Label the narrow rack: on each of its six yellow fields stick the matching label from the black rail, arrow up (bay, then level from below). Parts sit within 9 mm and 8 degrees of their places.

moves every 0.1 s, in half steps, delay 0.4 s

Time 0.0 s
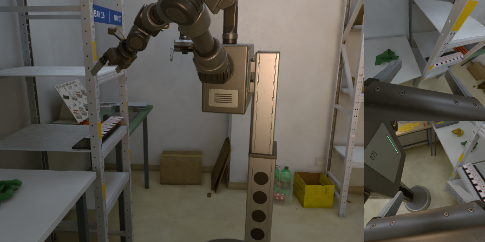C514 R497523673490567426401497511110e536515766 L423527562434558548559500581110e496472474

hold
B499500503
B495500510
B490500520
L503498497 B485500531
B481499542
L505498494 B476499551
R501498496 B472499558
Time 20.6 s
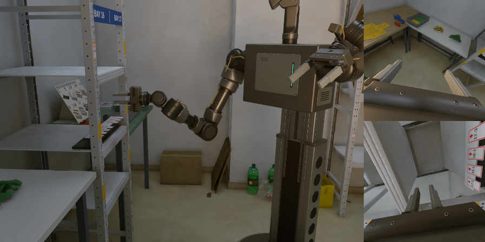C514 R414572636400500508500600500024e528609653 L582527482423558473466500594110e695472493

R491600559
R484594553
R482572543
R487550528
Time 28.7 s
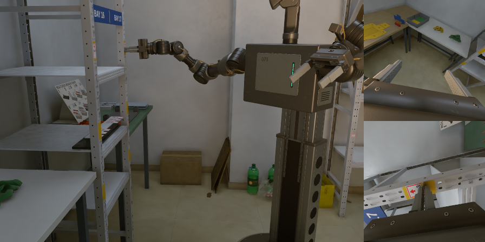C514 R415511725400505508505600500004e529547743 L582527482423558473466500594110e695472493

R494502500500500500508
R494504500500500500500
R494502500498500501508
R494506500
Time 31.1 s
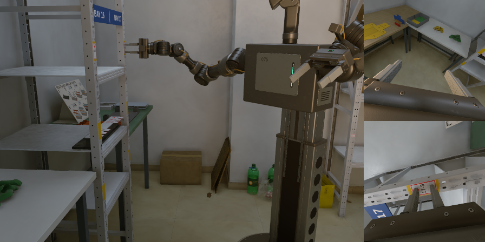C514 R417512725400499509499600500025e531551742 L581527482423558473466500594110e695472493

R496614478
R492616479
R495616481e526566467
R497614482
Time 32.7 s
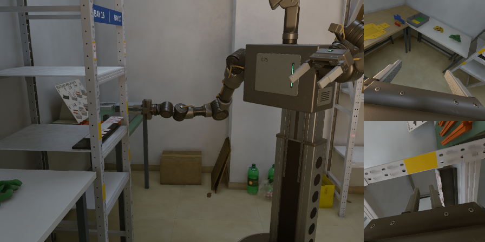C514 R418600709400500509500600500025e549599714 L582527482423558473466500594110e695472493

hold
hold
hold
hold
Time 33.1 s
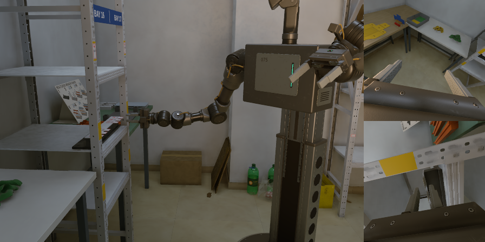C514 R415607708400500509500600500025e547601710 L582527482423558473466500594110e695472493

R501500502
hold
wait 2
R477498502
R455498506
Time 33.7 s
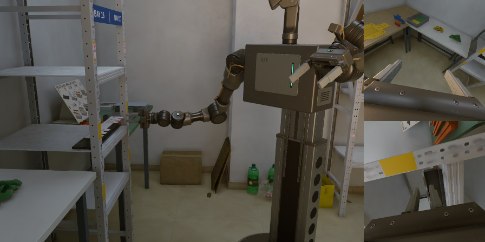C514 R416607708400500509500600500025e547601710 L582527482423558473466500594110e695472493

R453498505
R465502503
R483500500
hold
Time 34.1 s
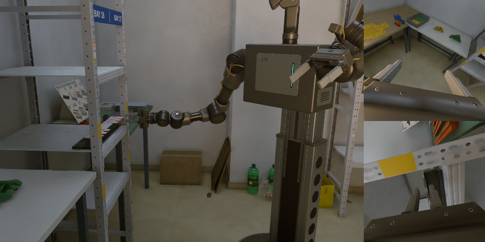C514 R410607709400500509500600500025e543600709 L582527482423558473466500594110e695472493

hold
R500500500500500500476
hold
hold
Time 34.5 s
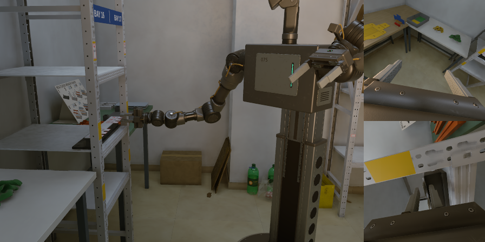C514 R407607709400500509500600500025e538599708 L582527482423558473466500594110e695472493

hold
hold
R502490499
R502482499
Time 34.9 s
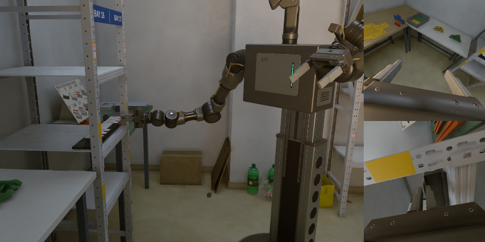C514 R407607709400500509500600500000e538599708 L582527482423558473466500594110e695472493

R511474500
R517474500
R515482499
R506492500
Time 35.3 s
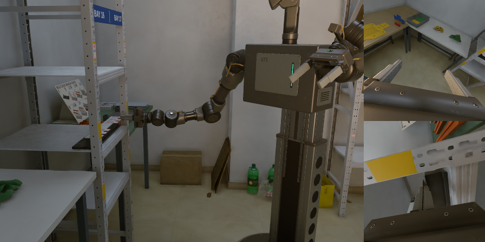C514 R407605709400500509500600500000e538599709 L582527482423558473466500594110e695472493

hold
hold
R514498491501500502500
R534496478500500504500
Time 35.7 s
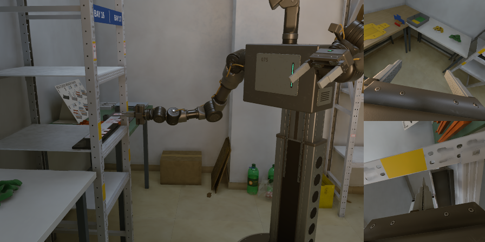C514 R409601709400500509500600500000e541598711 L582527482423558473466500594110e695472493

R562496461501500508500
R580492446502500512500
R576490426501500515500
R562490410501500515500
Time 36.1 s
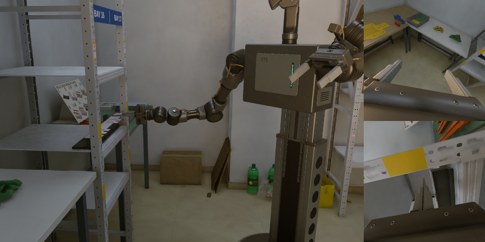C514 R412601707400499509499600500000e544600711 L581527482423558473466500594110e695472493

R531490396501500513500
R506490388500500511500
R492490385502500510500
R488492385501498508500
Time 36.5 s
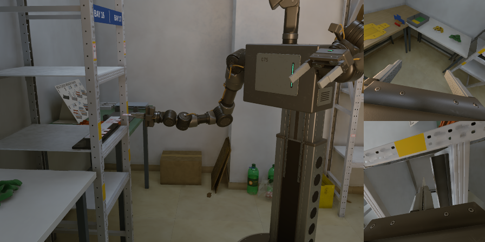C514 R428599690401489509489599501000e557606704 L582527482423558473466500594110e695472493

R488492385501498508500
R489492387501500508500
R488492385501500508500
R487492383501500508500
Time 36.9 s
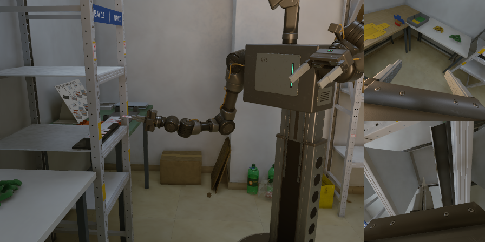C514 R427598669402483509483599502000e554613686 L582527482423558473466500594110e695472493

R488492385501500508500
R489492387499500509500
R489490387499498509500
R489490387501500508500
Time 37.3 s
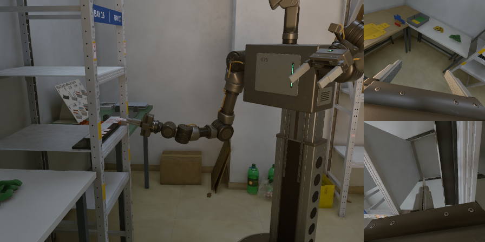C514 R425596646403477509477597502000e548616667 L582527482423558473466500594110e695472493

R488492385501500508500
R486492392501500508500
R481492405
R471496425
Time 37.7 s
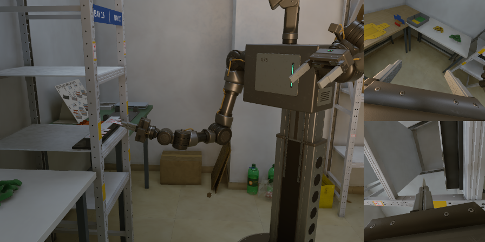C514 R422594622405471508471596502000e542614648 L582527482423558473466500594110e695472493

R465506458500500494500
R462518489499500485500
R463522504497498475500
R465522505496498467500
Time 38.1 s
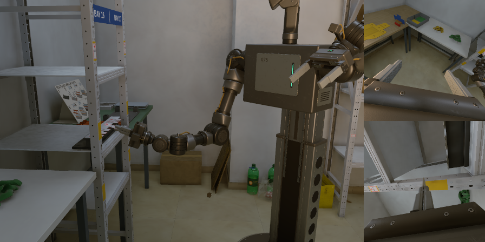C514 R418593602406467508468595503000e536609632 L582527482423558473466500594110e695472493

R467518504498500462500
R471512503498500462500
R479506502497500471500
R485504501497500480500
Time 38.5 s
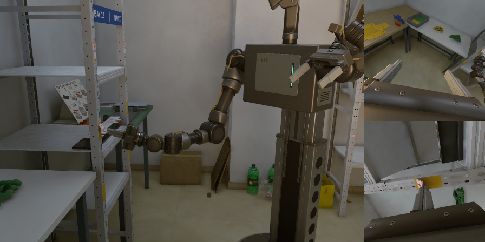C514 R410597601402482508482598501000e531606629 L582527482423558473466500594110e695472493

R488504502498500490500
R488500502500500496510
R493500503500500500507
hold
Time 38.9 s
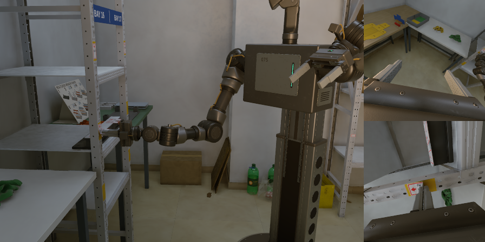C514 R406599601400504509504600499000e528603626 L582527482423558473466500594110e695472493

hold
R496498501
hold
hold
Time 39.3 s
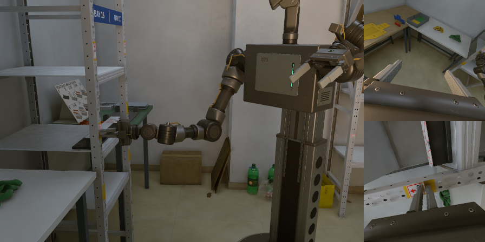C514 R405599601401506508506600499005e527603626 L582527482423558473466500594110e695472493

R496498500
R492500501
hold
hold
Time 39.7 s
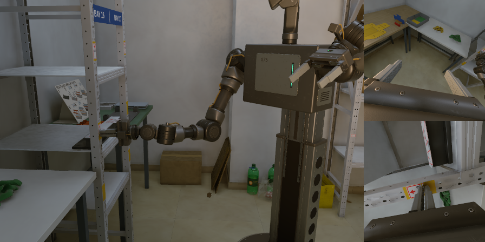C514 R404599601401505509505600499005e527603626 L582527482423558473466500594110e695472493

R494500500
hold
R494500500500500500507
R494504500
R494504500500500500511
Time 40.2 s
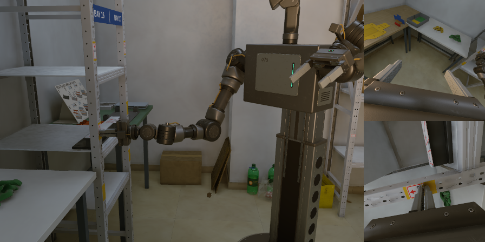C514 R404599601400505509505600499005e526603626 L582527482423558473466500594110e695472493

R494504500
R494500500500500500507
R494504500
R494502500501500502508
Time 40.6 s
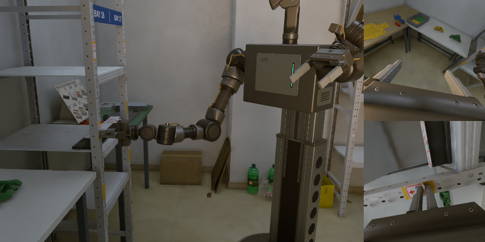C514 R404600601401506509506600499016e527603626 L582527482423558473466500594110e695472493

R494504500
R494500500
hold
hold
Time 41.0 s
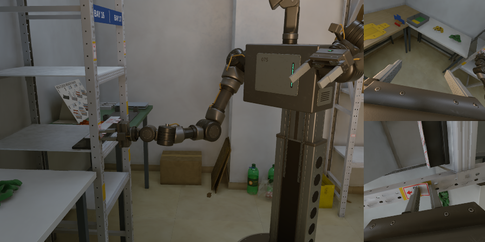C514 R404602601401506509506600500031e527603626 L582527482423558473466500594110e695472493

R500498500
R504492499
R502476499499500503500
R500464500500500504500
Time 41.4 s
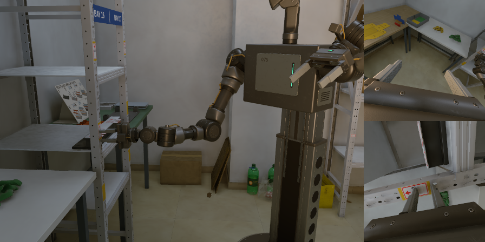C514 R404602601401505509505600500031e527603626 L582527482423558473466500594110e695472493

R494470502500500506500
R490488502
R492500501500500504500
R492500501500500506500
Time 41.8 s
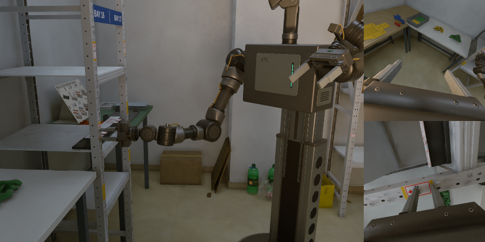C514 R404597601400503509503600500032e527603626 L582527482423558473466500594110e695472493

hold
hold
hold
R506502504501500502493
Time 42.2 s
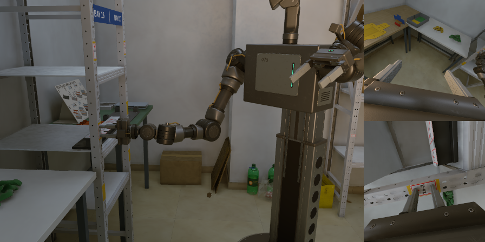C514 R404596601400499509499600500032e526603627 L582527482423558473466500594110e695472493

R523506508
R542520525500500500500e545526521
R549530543499500498500e552534536
R526540563e534530549
R494542569e507518553
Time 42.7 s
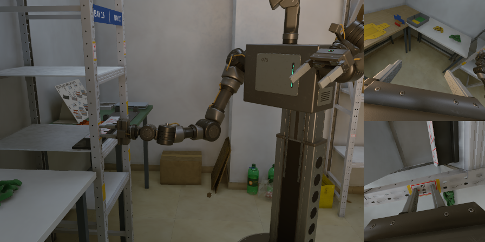C514 R405597602400499509499600500025e528604628 L581527482423558473466500594110e695472493

R477534556500500500500e492506540
R478524536
R487510516
hold
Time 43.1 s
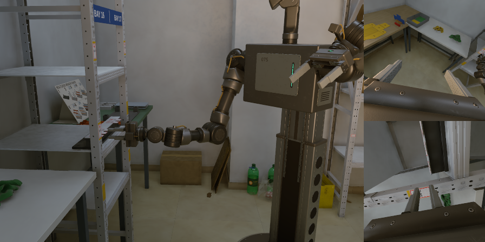C514 R411603611400500509500600500025e534609636 L582527482423558473466500594110e695472493

hold
hold
R477502502499500498500
R455502505
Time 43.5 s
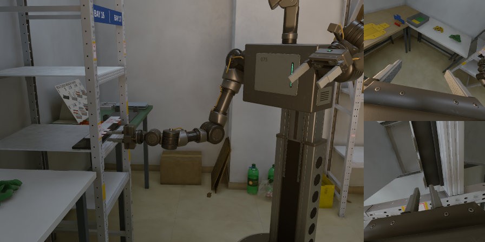C514 R408607618400500509500600500025e533609640 L582527482423558473466500594110e695472493

R453498505
R467500502
R483500500
hold
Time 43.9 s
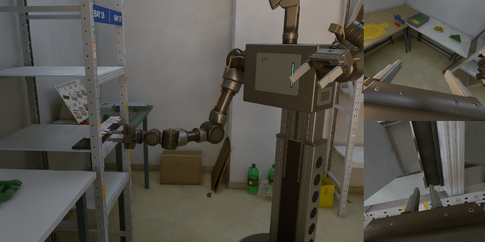C514 R405607618400500509500600500025e529608639 L582527482423558473466500594110e695472493

hold
R501498502500500500476
hold
R500500500
